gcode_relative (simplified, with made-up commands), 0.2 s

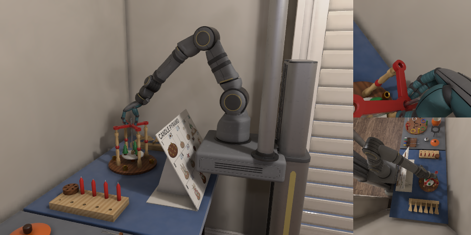R 530 -32 207, 1 -2 -100, 99 13 1, 27, tips 13 19 104, 19 58 105, 5 58 105. Base. Camera -5 1032 537, 27 -93 -25, -96 -28 0

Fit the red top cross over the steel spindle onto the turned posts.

G91 G1 X0.1 Y0.3 Z-4.1 A0.1 B-0.1 C0.1 S11.9
M100 (thumb) -1.1 -0.1 0.1
